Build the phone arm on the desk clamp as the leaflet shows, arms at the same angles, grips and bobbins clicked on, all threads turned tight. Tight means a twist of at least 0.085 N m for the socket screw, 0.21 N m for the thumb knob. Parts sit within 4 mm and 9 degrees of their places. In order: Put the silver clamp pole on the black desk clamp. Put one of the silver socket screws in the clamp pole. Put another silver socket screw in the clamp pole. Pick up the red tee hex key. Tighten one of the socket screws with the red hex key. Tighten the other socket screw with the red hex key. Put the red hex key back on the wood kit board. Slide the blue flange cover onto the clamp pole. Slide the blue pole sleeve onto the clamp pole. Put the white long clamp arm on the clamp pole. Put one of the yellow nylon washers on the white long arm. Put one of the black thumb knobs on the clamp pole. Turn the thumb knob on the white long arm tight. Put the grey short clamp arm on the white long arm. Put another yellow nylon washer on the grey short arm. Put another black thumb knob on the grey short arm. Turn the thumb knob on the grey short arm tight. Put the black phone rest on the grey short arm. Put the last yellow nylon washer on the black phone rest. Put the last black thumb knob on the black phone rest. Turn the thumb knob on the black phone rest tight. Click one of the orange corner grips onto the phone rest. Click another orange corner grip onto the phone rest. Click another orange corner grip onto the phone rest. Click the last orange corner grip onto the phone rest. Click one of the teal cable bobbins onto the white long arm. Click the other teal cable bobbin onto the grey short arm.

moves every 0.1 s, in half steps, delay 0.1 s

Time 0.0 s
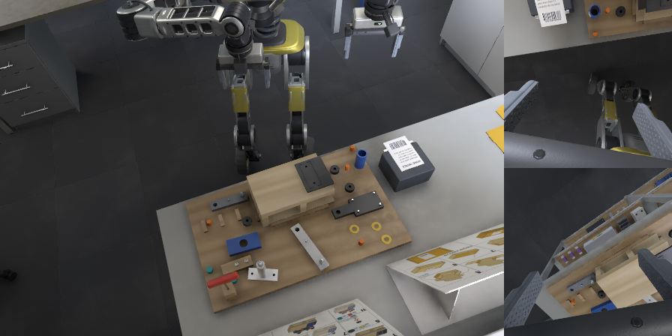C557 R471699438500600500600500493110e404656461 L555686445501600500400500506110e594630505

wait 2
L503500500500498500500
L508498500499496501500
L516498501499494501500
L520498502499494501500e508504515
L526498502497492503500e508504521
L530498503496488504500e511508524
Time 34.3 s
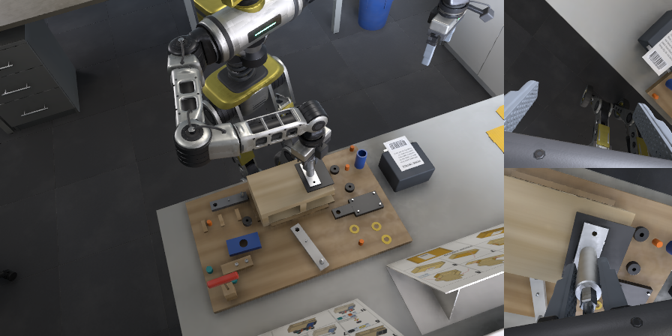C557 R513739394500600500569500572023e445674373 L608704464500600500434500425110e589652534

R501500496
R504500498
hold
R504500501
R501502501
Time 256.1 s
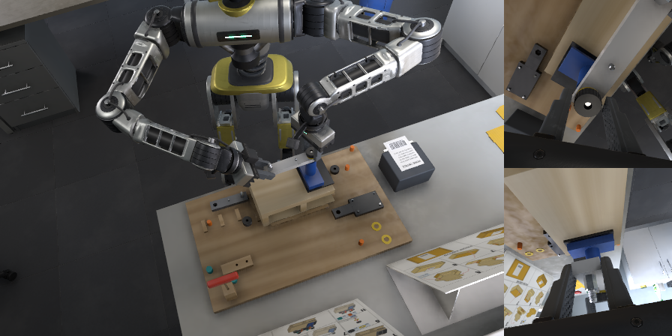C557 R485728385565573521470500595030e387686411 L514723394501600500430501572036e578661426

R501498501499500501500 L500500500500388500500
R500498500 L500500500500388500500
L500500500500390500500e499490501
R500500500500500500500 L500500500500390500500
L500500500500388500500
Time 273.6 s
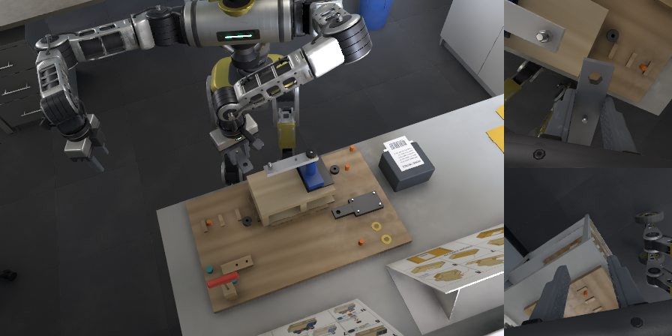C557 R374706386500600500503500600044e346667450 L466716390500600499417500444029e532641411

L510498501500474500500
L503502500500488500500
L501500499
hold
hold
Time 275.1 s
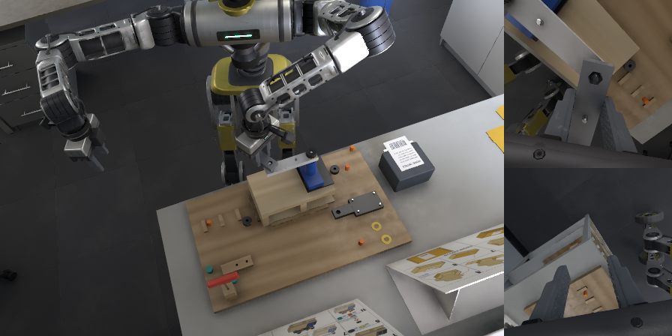C557 R374706386500600500503500600044e346667450 L480721390500600499433500426029e544641413

hold
L500506500
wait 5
L499506501
hold
hold
hold
L497506500
L499506499
hold
L500506500
hold
L501506501
hold
L500508500
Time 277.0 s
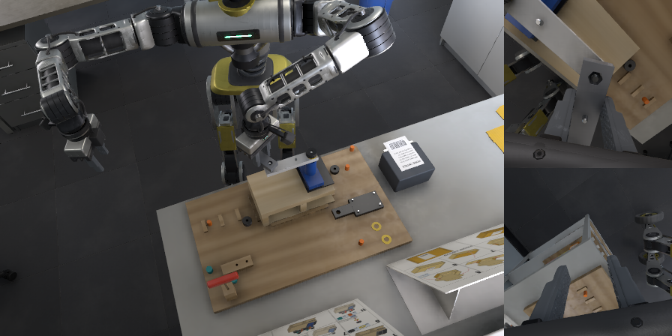C557 R374706386500600500503500600044e346667450 L480721390500600499433500426029e544641413

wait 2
L499504501
L499500501
L499498501e496494502
L497500503500500500500
hold
L500502500
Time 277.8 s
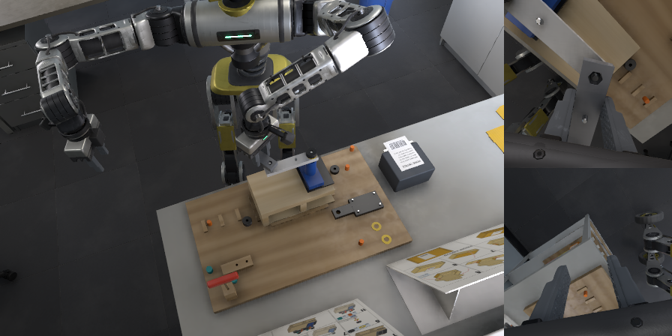C557 R374706386500600500503500600044e346667450 L480720390500600500433500426029e543640413

L499504499
L500506500
hold
hold
hold
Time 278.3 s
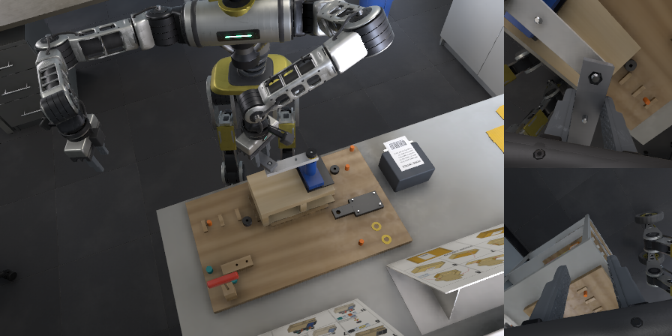C557 R374706386500600500503500600044e346667450 L480722390500600500433500426029e543640413

L500504500
L500510500
L499514501
L499514501
hold
hold
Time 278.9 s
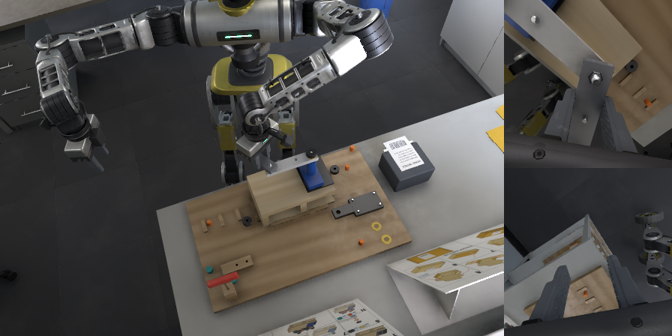C557 R374706386500600500503500600044e346667450 L480724390500600499433500426029e542642412

hold
L500500500500502500515
hold
hold
hold
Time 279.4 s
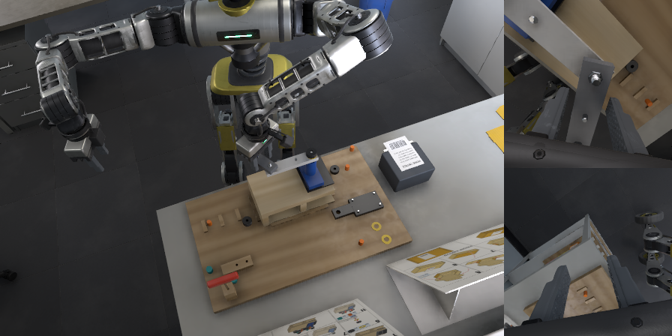C557 R374706386500600500503500600044e346667450 L480724390501600499432500426044e542642412

L500492500
L500476500
L506460497500498500500
L518452492500496500497
L538464486500494500500
L559486478500494500500e544498520
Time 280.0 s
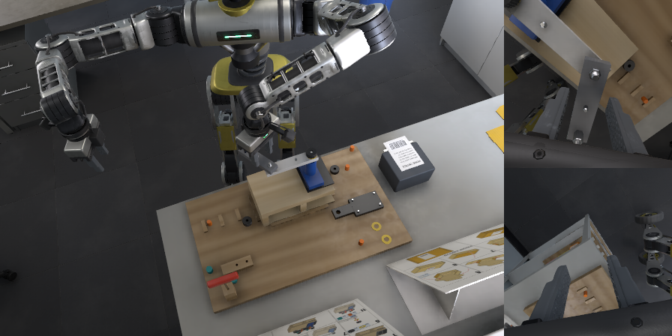C557 R374706386500600500503500600044e346667450 L481718390501600499433500426044e545639415

L578510472501492499500e553508520
L590524466500488500500e560520518
L595532463500488500500e560526518
L597536465500488500500e560534518
L597534465500488500500e560544518
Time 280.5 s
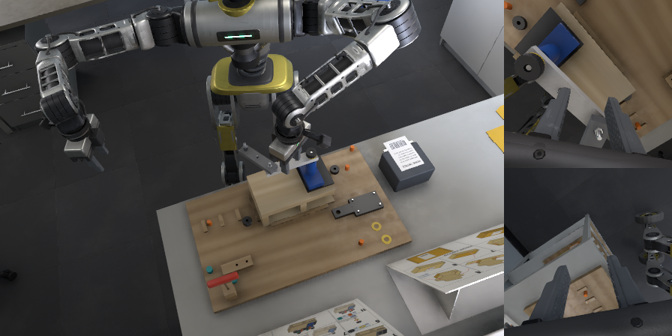C557 R374706386500600500503500600044e346667450 L502719382500600500440500420041e560642420

L598534463500488500500e556546520
L598534463500488500500e550548520
L597534465499488499500e543548519
L597534465499488499500e535536519
L597536465500488500500
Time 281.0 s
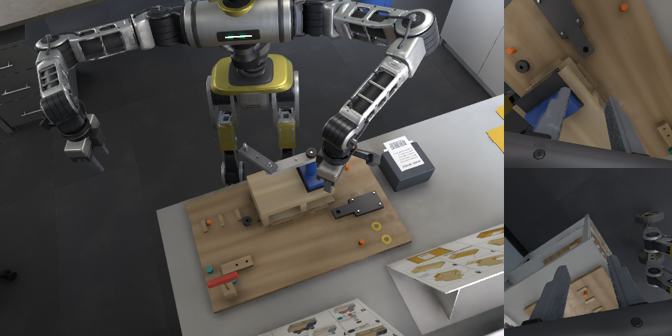C557 R374706386500600500503500600044e346667450 L526728373499600500449500414041e574655425

L595536463500488500500
L594536465500488500500e519540509
L584542469499490499500
L567556475499492499500
L545574482499494499500
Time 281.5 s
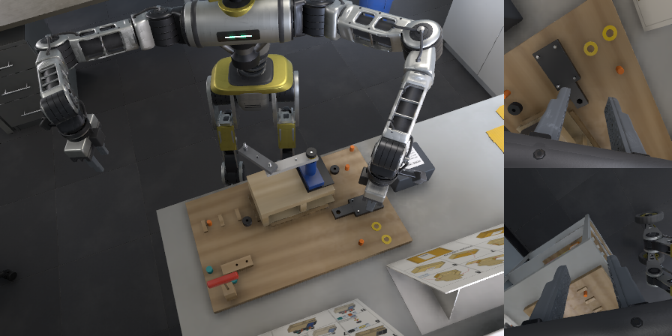C557 R374706386500600500503500600044e346667450 L554739363499600500459500409041e579665427

L522590491
L507598496
L501594499e482538481
L500578500500500500500
L499556499
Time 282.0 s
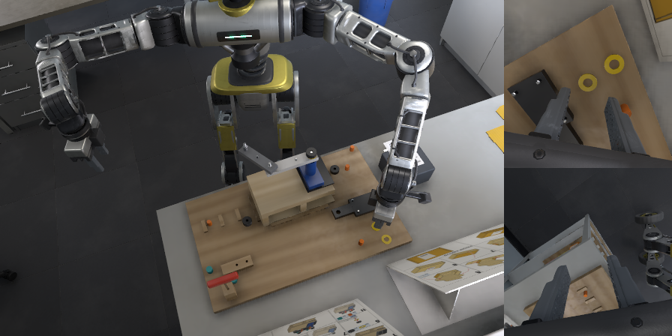C557 R374706386500600500503500600044e346667450 L560763360500600500462500408041e576676423

L499532499
L500512500
hold
hold
hold
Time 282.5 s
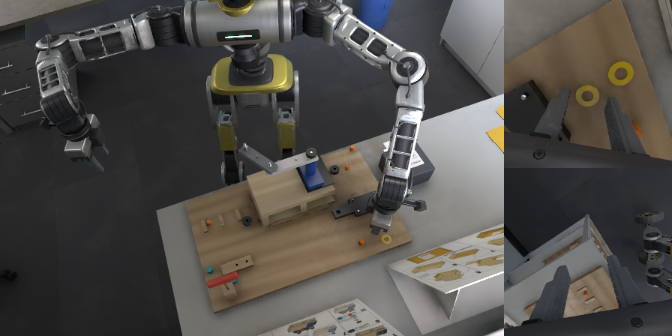C557 R374706386500600500503500600044e346667450 L560771360500600500462500408041e574680421

L500510500
L500520500500498500500
L500518500
hold
hold
L500500500500500500497
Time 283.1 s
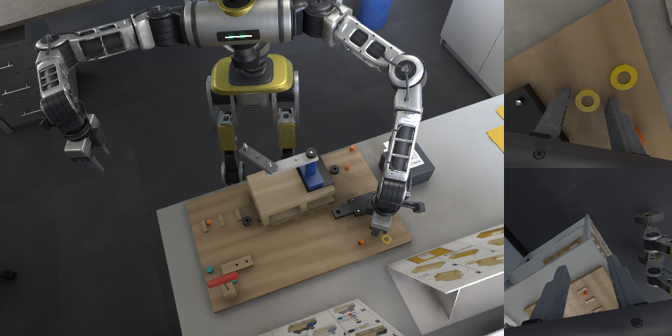C557 R374706386500600500503500600044e346667450 L560774360500600500463500407041e573682421

hold
L500500500499500501497
hold
L500500500500500500497
hold
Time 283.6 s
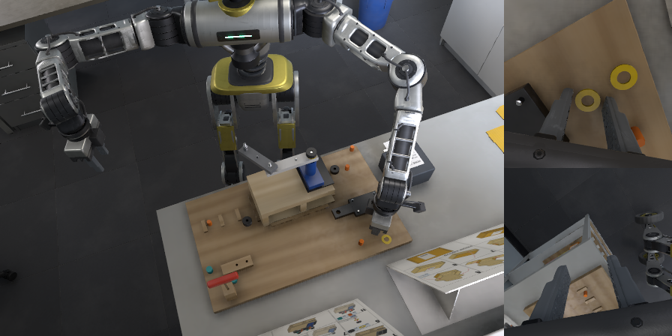C557 R374706386500600500503500600044e346667450 L560774360499600500463499407035e574682421

L500502500500500500497
hold
L500500500500500500497
hold
L500500500500500500497
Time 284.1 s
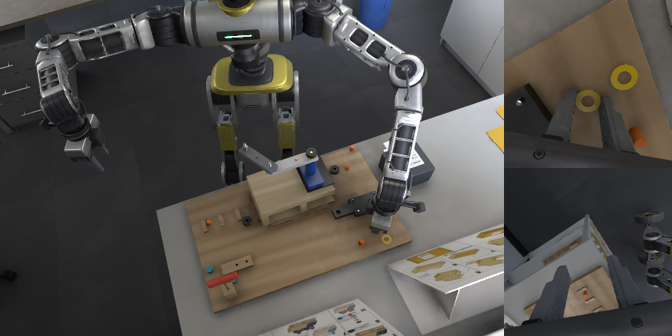C557 R374706386500600500503500600044e346667450 L560774361500600500463500407028e574682421

hold
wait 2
L499490501
L496476502
L485458505500502500500
L472446509500504500500
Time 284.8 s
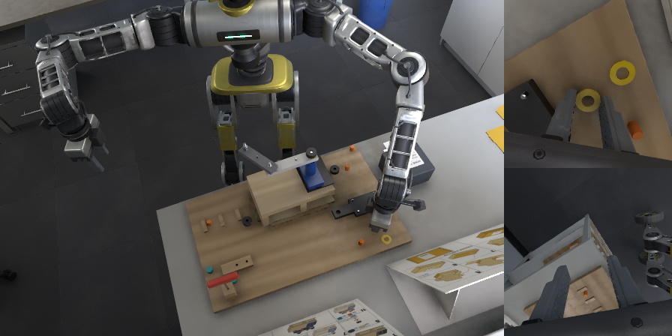C557 R374706386500600500503500600044e346667450 L560770361500600500463500407028e575680422

Re500500500 L452438516500506500500e509458508
L436436522500508500500e503458503
Re500494503 L427436525500510500500e499460499
L423438526501510499500
L420440526501512501500
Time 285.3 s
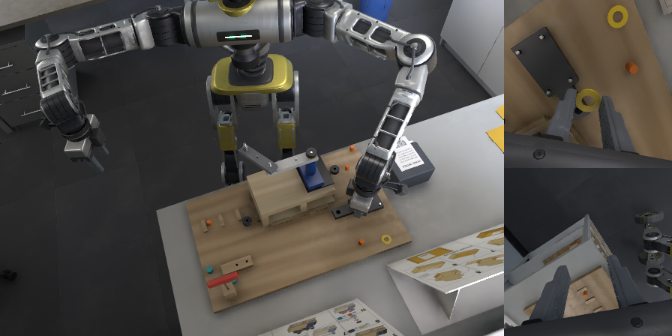C557 R374706386500600500503500600044e346667450 L544753366500600499456499410028e577670424

L419440528501512501500
L420440526500510500500
L420440526500510500500
L420442526503510500500e471464484
L420440526501510501500e467464483
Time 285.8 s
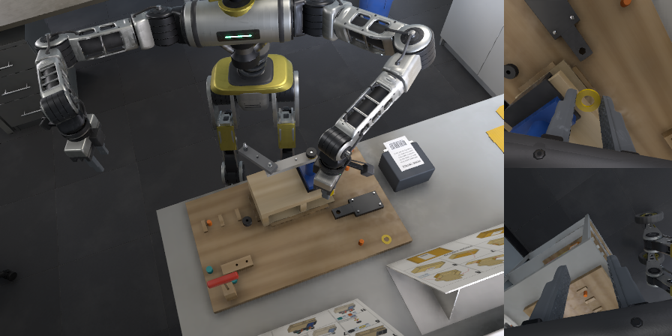C557 R374706386500600500503500600044e346666450 L522737373500600499447499415028e573662422

L419440525500510500500e464464483
L420440526500512500500e460468481
L419440528501512501500e456466483
L420442526501510501500e453468483
L421446525500510500500e451468484
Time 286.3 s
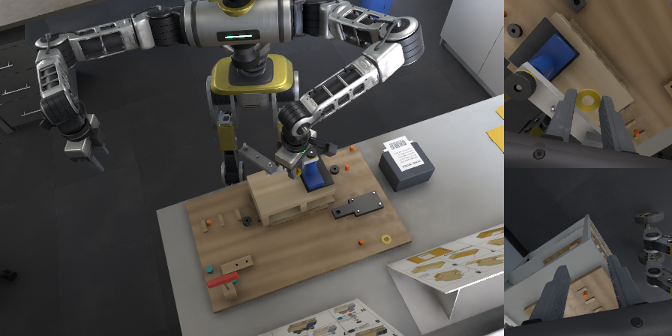C557 R374706386500600500503500600044e346666450 L503722380500600499439499420028e563652417

L429454523500510500500e450472486
L443476520501508501500
L459498514
L478516506500502500500
L490522502500502500500
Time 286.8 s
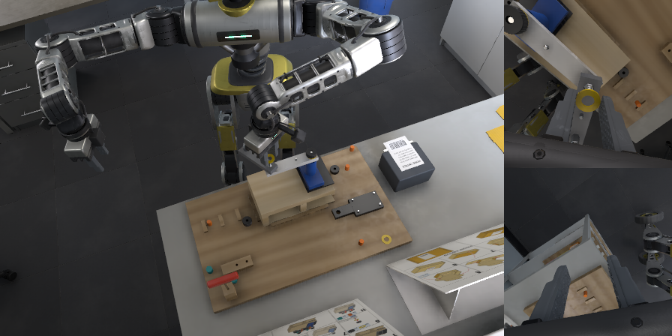C557 R374706386500600500503500600044e346666450 L485714386500600500434500425028e551646413

L499516501
hold
L500502500
hold
hold
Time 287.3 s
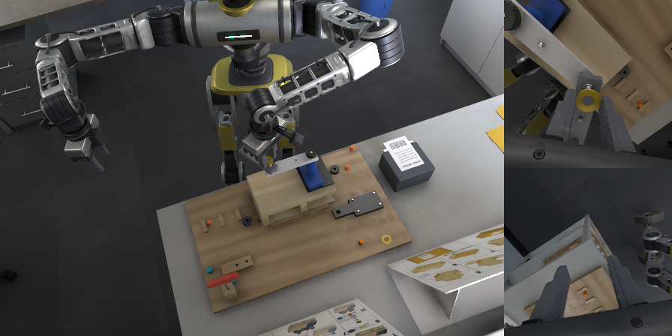C557 R374706386500600500503500600044e346666450 L484716386500600500433500426028e550648412

hold
L503502497
L506504497
L506512497
L506520497
L503520497
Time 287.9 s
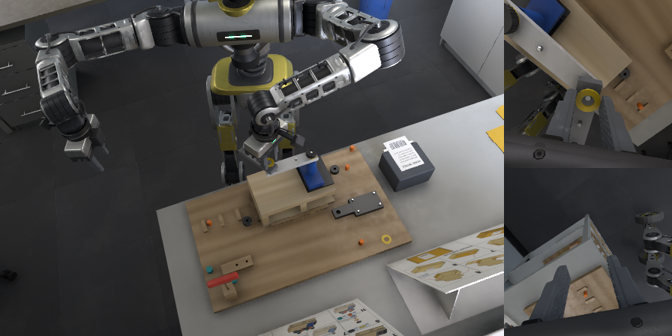C557 R374706386500600500503500600044e346666450 L485718385500600500433500426028e551649412

L501516499
L500510500
hold
hold
L500500500500500500515
